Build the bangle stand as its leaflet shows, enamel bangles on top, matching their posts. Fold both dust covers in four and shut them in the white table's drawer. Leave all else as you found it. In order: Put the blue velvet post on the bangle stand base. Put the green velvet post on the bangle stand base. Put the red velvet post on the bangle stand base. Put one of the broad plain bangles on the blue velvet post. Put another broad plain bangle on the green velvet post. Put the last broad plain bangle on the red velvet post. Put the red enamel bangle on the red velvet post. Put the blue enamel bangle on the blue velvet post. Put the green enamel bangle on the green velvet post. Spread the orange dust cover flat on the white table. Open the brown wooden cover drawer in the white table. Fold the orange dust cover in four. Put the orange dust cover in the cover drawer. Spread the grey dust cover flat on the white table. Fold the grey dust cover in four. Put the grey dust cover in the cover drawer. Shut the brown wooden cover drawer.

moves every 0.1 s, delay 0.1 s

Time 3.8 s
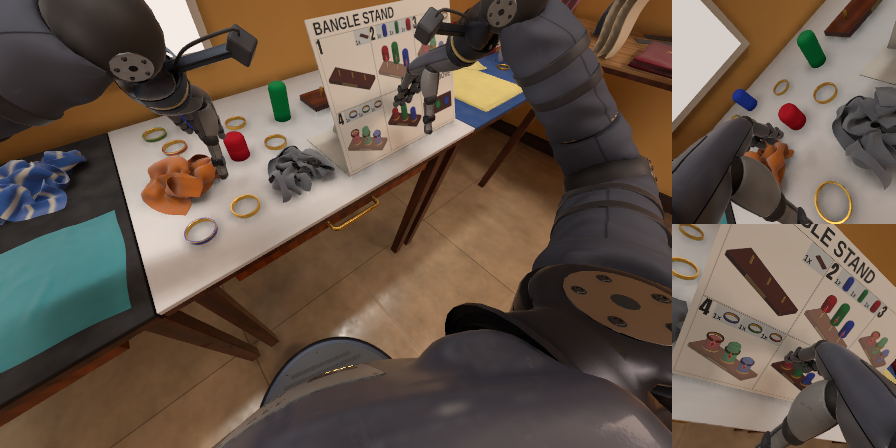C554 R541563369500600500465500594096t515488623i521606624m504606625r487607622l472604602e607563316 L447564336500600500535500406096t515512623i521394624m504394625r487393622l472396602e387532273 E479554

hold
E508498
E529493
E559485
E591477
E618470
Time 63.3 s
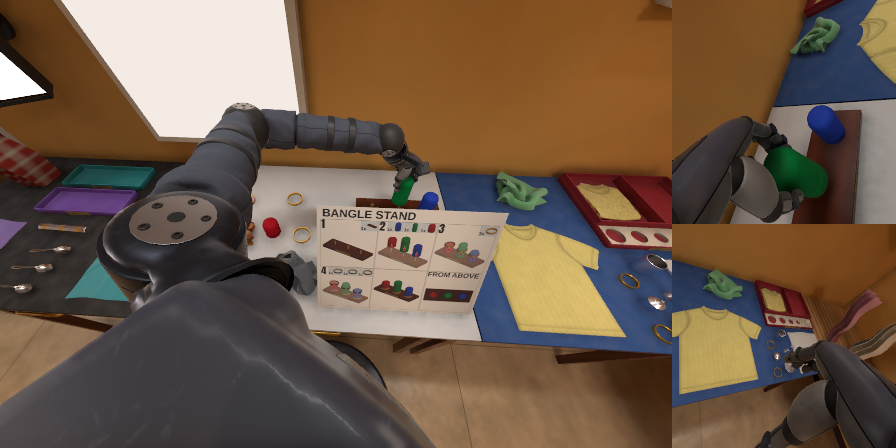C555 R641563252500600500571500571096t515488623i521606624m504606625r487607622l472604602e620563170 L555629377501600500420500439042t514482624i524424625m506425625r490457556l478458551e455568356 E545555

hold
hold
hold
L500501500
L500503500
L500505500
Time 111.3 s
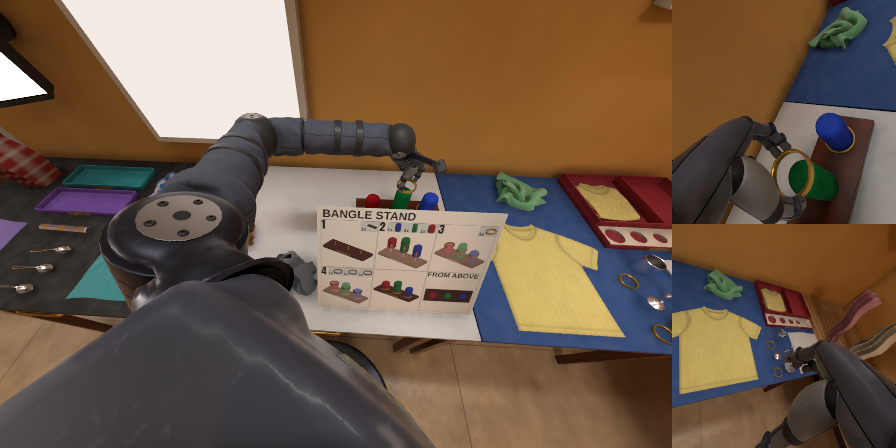C555 R641564252500600500571500571096t515488623i521606624m504606625r487607622l472604602e620564170 L555626377500600500432500427054t515489624i524420625m507420626r490458556l478458551e457572356 E545555

L500505500
L500505500
L500505500
L501505500
L501505501
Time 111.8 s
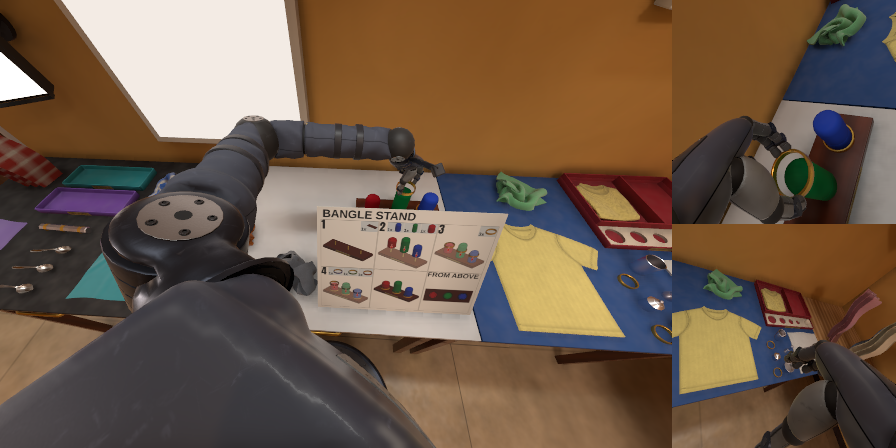C555 R641564252500600500571500571096t515488623i521606624m504606625r487607622l472604602e620564170 L556629377500600500432500427054t515489624i524420625m507420626r490458556l478458551e458573355 E545555

L500505501
L499505500
L499505499
L500505500
L500505500
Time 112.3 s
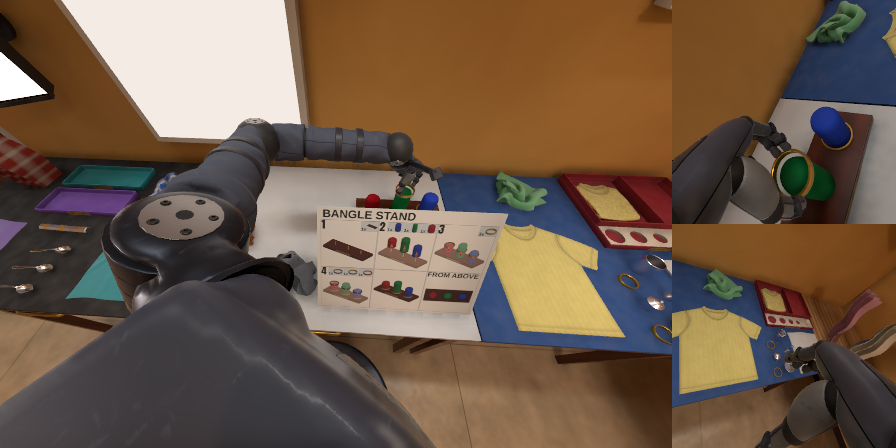C555 R641564252500600500571500571096t515488623i521606624m504606625r487607622l472604602e620564170 L556631377500600500432500427054t515489624i524420625m507420626r490458556l478458551e458574355 E545555

L500505500
L500505500
L500505500
L500505500
L500505500
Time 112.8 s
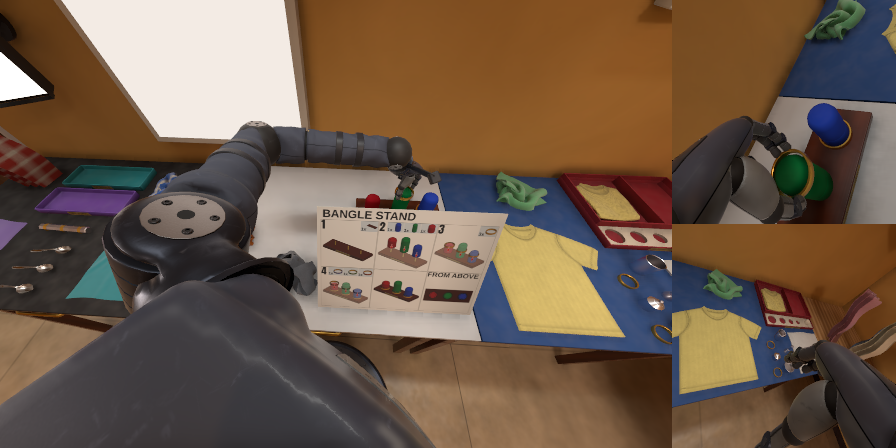C555 R641564252500600500571500571096t515488623i521606624m504606625r487607622l472604602e620564170 L556634377500600500432500427054t515489624i524420625m507420626r490458556l478458551e458576355 E545555

L500505499
L500505499
L500505500
L500505500
L500505500
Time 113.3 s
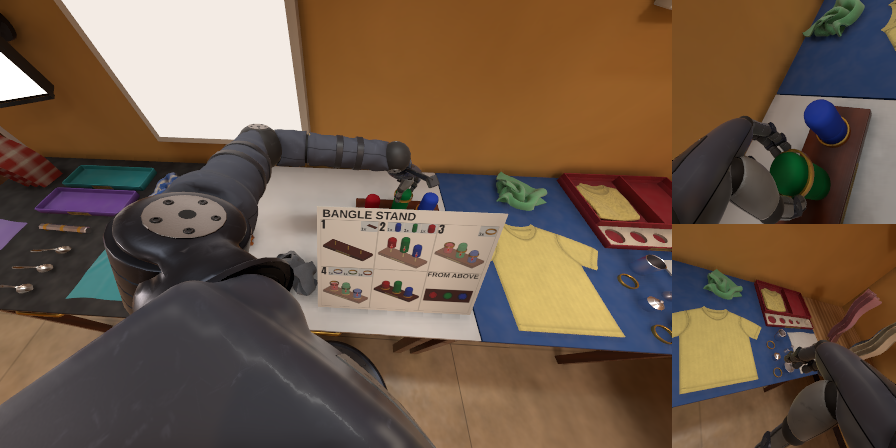C555 R641564252500600500571500571096t515488623i521606624m504606625r487607622l472604602e620564170 L556637377500600500432500427054t515489624i524420625m507420626r490458556l478458551e459577354 E545555

L500505500e500500500
L499505500e501498501
L500505500
L500505500
L500505500
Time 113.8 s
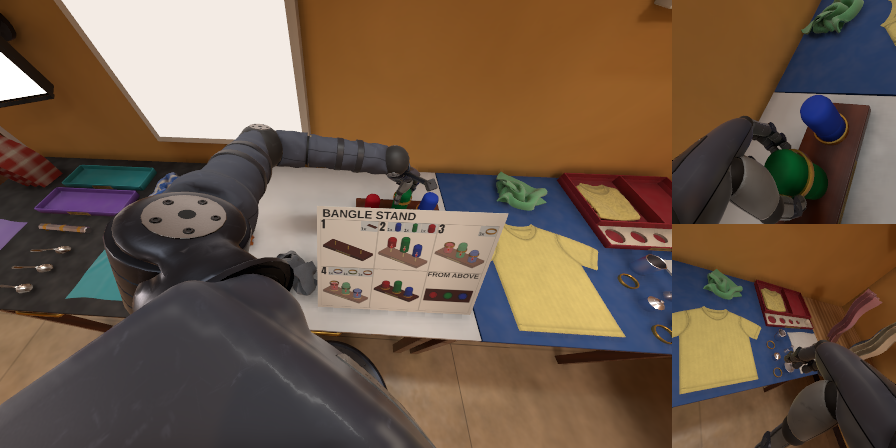C555 R641564252500600500571500571096t515488623i521606624m504606625r487607622l472604602e620563170 L556640377500600500432500427054t515489624i524420625m507420626r490458556l478458551e459577354 E545555

L500505500
L500505500
L499504500
L499503500
L500501500
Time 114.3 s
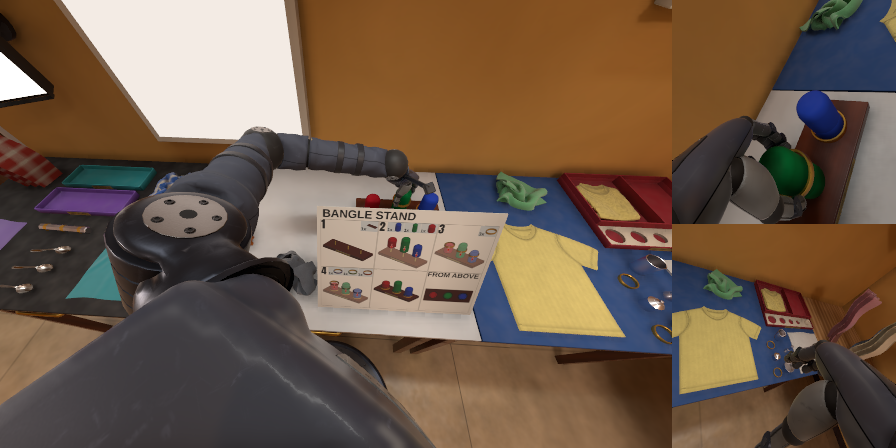C555 R641564252500600500571500571096t515488623i521606624m504606625r487607622l472604602e620563170 L555643377500600500432500427054t515489624i524420625m507420626r490458556l478458551e459578354 E545555

hold
hold
Lt500486499i499507500m499507499r500499500
Lt500495500i500502500m500502500r500499500
Lt500501500i500499500m500499500r500501500
Lt500502500i500498500m500498500r500501500
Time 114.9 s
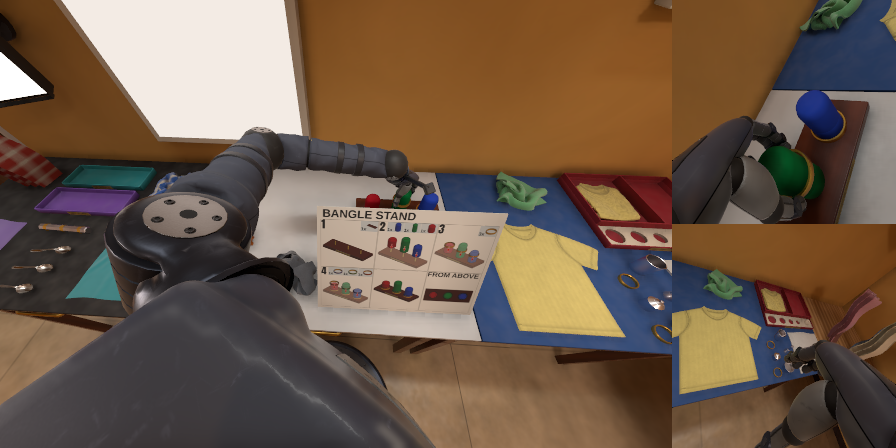C555 R641564252500600500571500571096t515488623i521606624m504606625r487607622l472604602e620563170 L556643377500600500432500427056t515490625i524419626m506419626r490457556l478458551e459578354 E545555

Lt500503500i500497500m500497500
Lt500504500i500496500m500496500
Lt500505500i500493500m500493500r500500503l501502502
Lr500501503l500501503
Lr500501507l501502506
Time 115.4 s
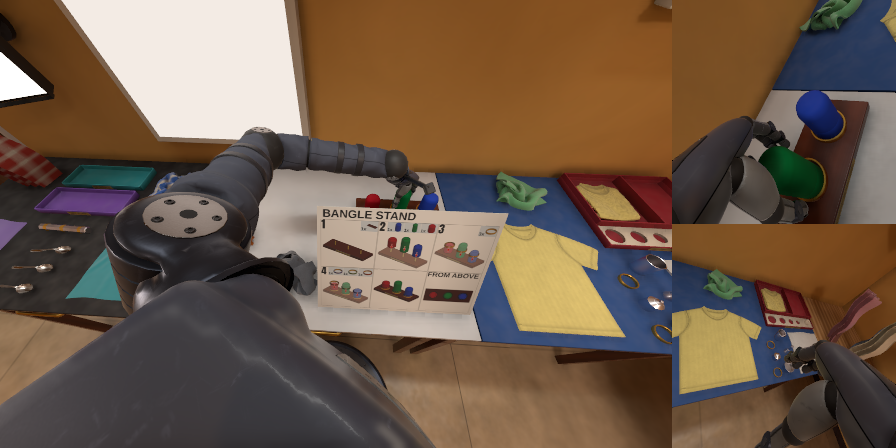C555 R641564252500600500571500571096t515488623i521606624m504606625r487607622l472604602e620563170 L556643377500600500432500427069t515495625i524412626m506412626r490459558l478459553e459578354 E545555

Ll500501503
Ll501502503
L500499500r500500502l500501503
L500498500r500500502
L500497500r500500502
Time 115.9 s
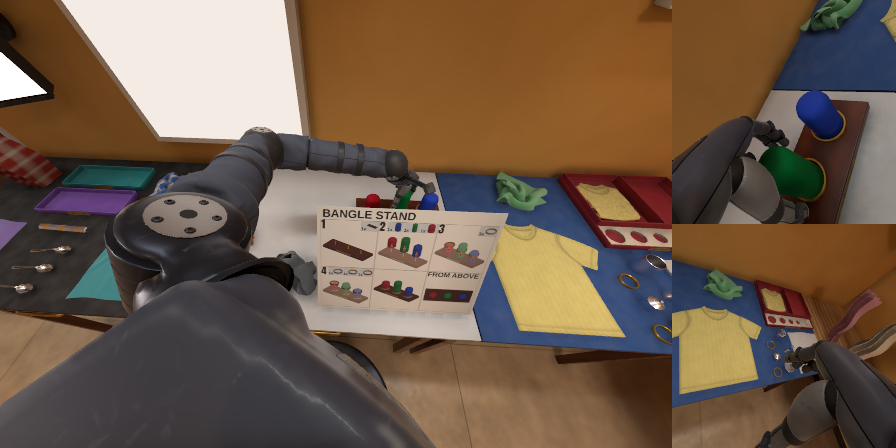C555 R641564252500600500571500571096t515488623i521606624m504606625r487607622l472604602e620563170 L556642377500600500432500427071t514496625i524411626m506411626r490459565l478461559e459578354 E545555

L499497500
hold
L500499500
hold
hold
L500492499t501505500i499495500m500495500
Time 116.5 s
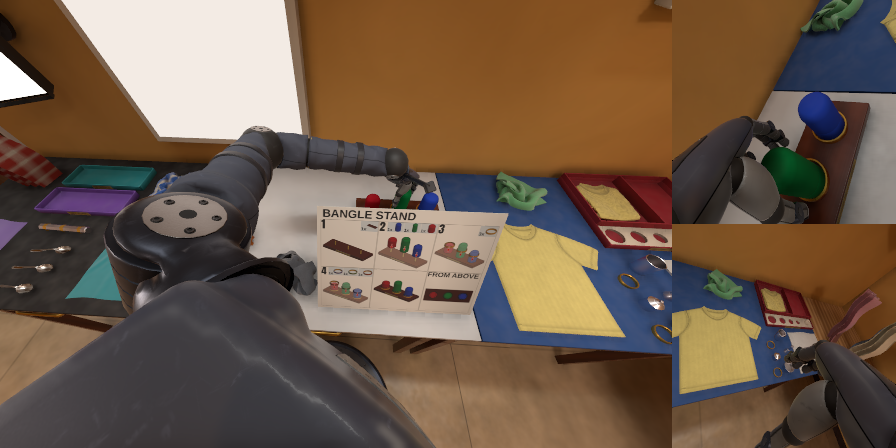C555 R641564252500600500571500571096t515488623i521606624m504606625r487607622l472604602e620563170 L555642377500600500432500427071t514496625i524411626m506411626r490459565l478461559e459578354 E545555

L500483499
L499475500t500504500
L498470500
L492469500
L484473502
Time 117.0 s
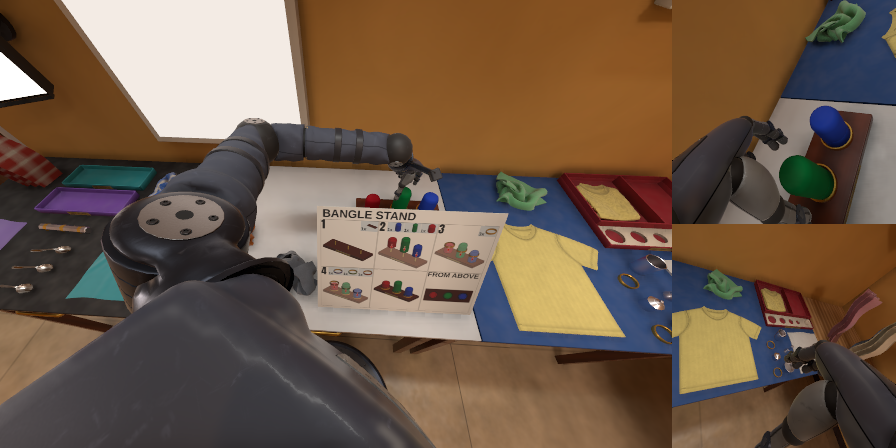C555 R641564252500600500571500571096t515488623i521606624m504606625r487607622l472604602e620563170 L554628377500600500432500427080t515501625i523406626m506406626r490459565l478461559e456572355 E545555

L476483502
L470492502
L470497501
L473499501
L480500501e481490497
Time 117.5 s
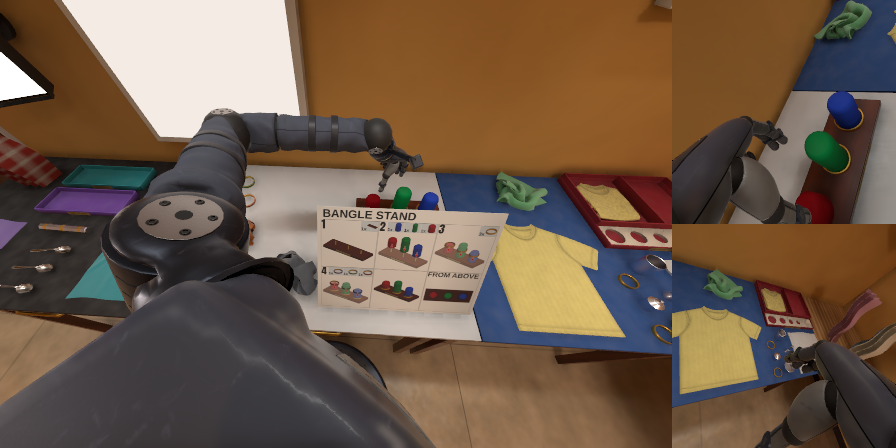C555 R641563252500600500571500571096t515488623i521606624m504606625r487607622l472604602e620563170 L539623378500600500432500427080t515501625i523406626m506406626r490459565l478461559e442568354 E545555

L487500501e488492498
L494499500e493499498
L498500500e497501499
Le499500500
hold
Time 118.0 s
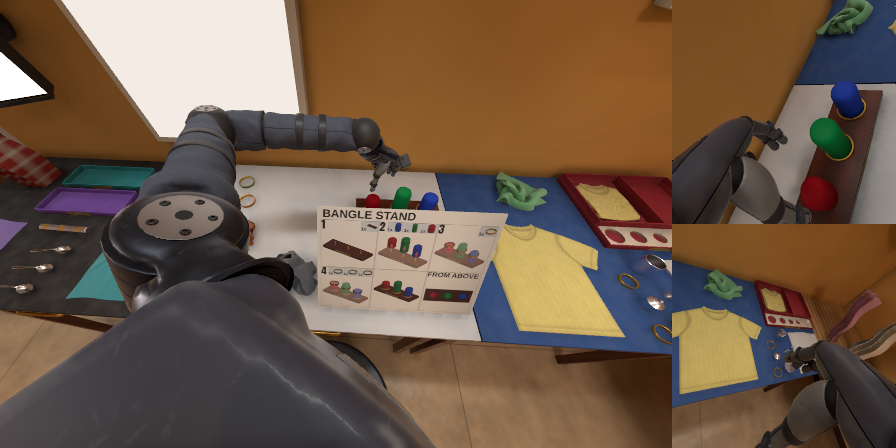C555 R641564252500600500571500571096t515488623i521606624m504606625r487607622l472604602e620563170 L536623378500600500432500427080t515501625i523406626m506406626r490459565l478461559e438566353 E545555

L500500500 B500500501
B500500509
B500500525
R499500501 L499500501 B500500542
R498499503 L497501502 B500500555
R498499503 B500500563
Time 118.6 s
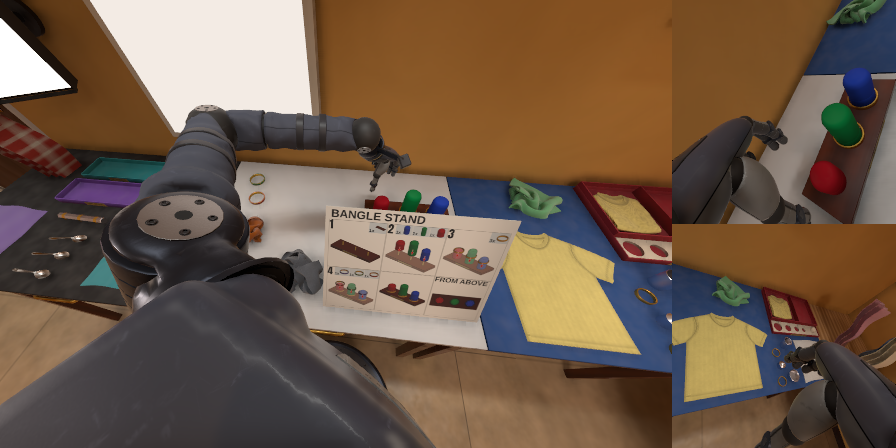C555 R641564252500600500571500571096t515488623i521606624m504606625r487607622l472604602e620564170 L535623378500600500432500427080t515501625i523406626m506406626r490459565l478461559e438566353 E545555

B500500565
B500500561
B500500553
B500500541
B500500525
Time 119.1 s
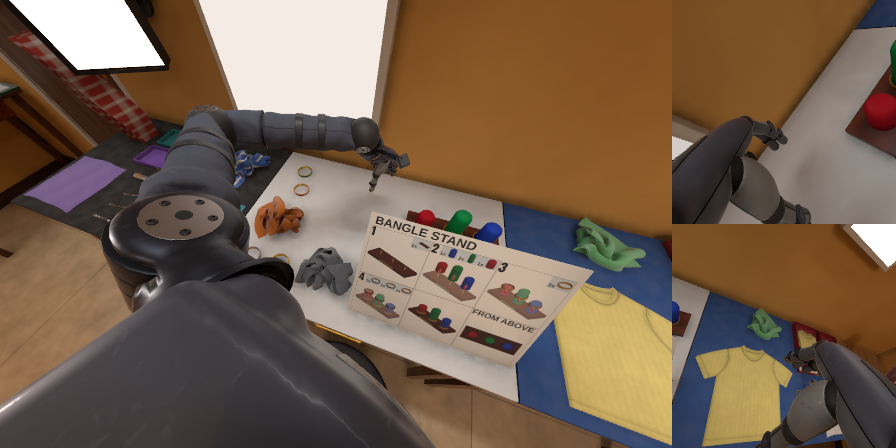C555 R641563252500600500571500571096t515488623i521606624m504606625r487607622l472604602e621564172 L535623378500600500432500427080t515501625i523406626m506406626r490459565l478461559e436566352 E545555

R501500498 L501499499
L503499499
hold
hold
hold
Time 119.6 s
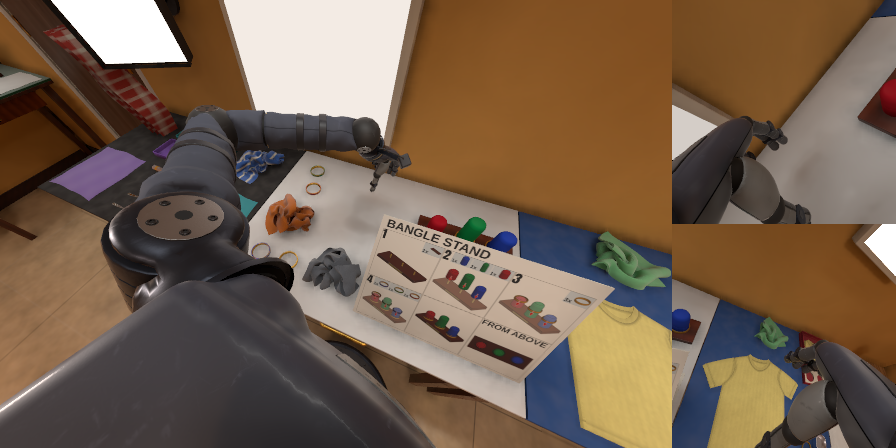C555 R641564252500600500571500571096t515488623i521606624m504606625r487607622l472604602e620563170 L536623378500600500432500427080t515501625i523406626m506406626r490459565l478461559e438566354 E545555

L491502499
L482504497
L474507494500501500500
L468509493
L465509492500501500500
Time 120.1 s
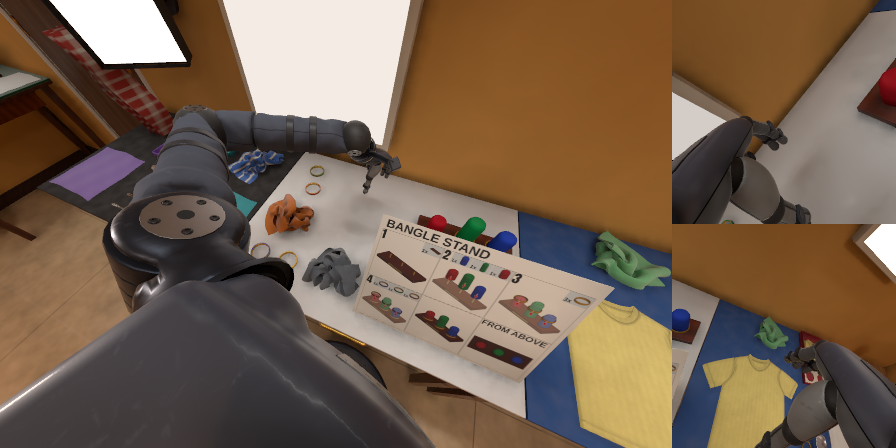C555 R641564252500600500571500571096t515488623i521606624m504606625r487607622l472604602e620563170 L525626376500600500431500427080t515501625i523406626m506406626r490459565l478461559e428564350 E545555

L466509491
L467510490499501500500
L467510489
L467510487500501500500
L468511485
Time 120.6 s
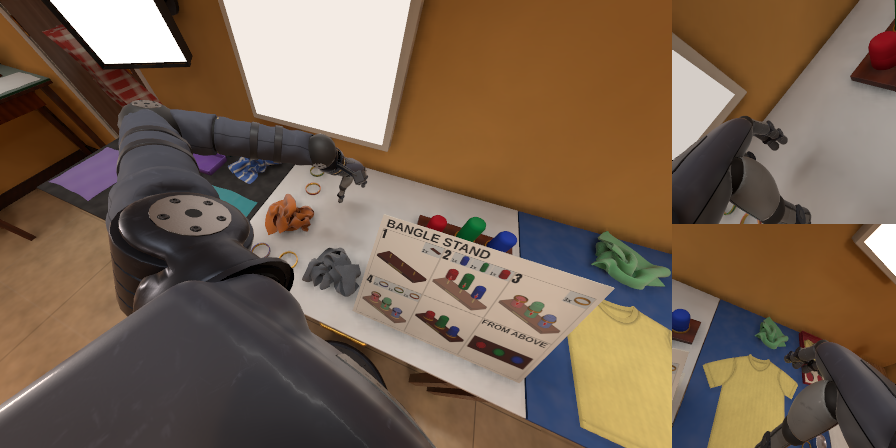C555 R641563252500600500571500571096t515488623i521606624m504606625r487607622l472604602e620563170 L508630371500600500430500429080t515501625i523406626m506406626r490459565l478461559e413557341 E545555

L470511483500501500500
L471511481
L473511479499501500500
L474511477
L475511477500501500500
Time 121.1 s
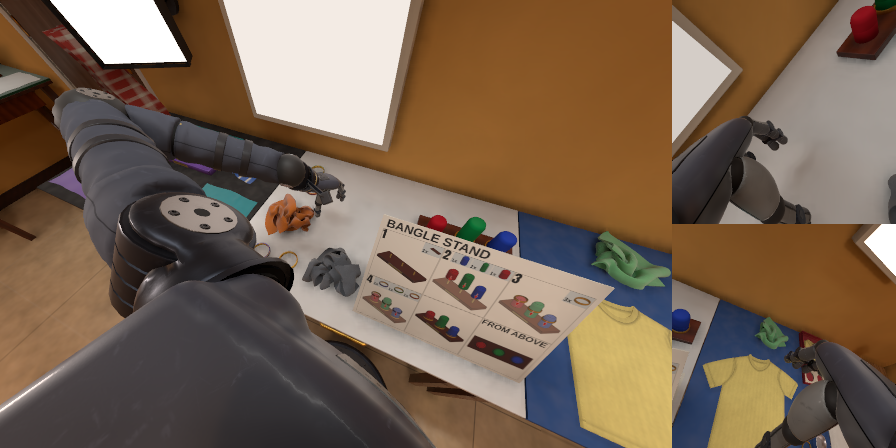C555 R641563252500600500571500571096t515488623i521606624m504606625r487607622l472604602e620563170 L490637359500600500429500430080t515501625i523406626m506406626r490459565l478461559e403548333 E545555

L475511476
L475511475500501500500
L476511475e490491487
L476512476499501501500e490494487
L477511476
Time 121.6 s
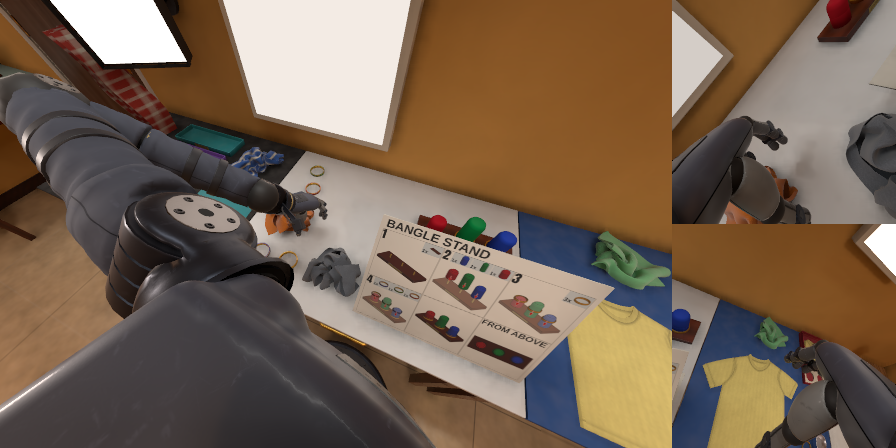C555 R641564252500600500571500571096t515488623i521606624m504606625r487607622l472604602e620563170 L477643346500600500427500431080t515501625i523406626m506406626r490459565l478461559e398543326 E545555

L476511475500501500500
L477511474
L479510476500501500500
L482509479
L486507485
